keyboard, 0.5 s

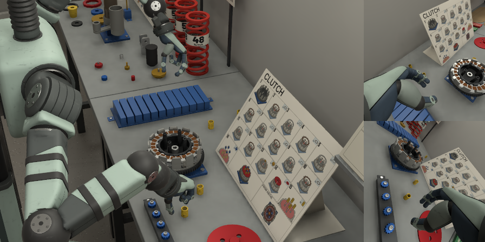R -19 947 1007, -1 100 3, 61 -2 79, 36, tips 13 15 104, 20 63 105, 5 64 105, -8 34 56. L -41 847 1495, -26 81 -53, -94 -34 -6, 30, tips 12 -18 104, 20 -61 106, 6 -61 105, -8 -34 55. Base. Camera 1054, -1 57 82, 100 1 0

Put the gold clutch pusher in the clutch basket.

R> a17 f34 s58 k1 e3 L> a5 f5 s37 i7 e15 l13 x1
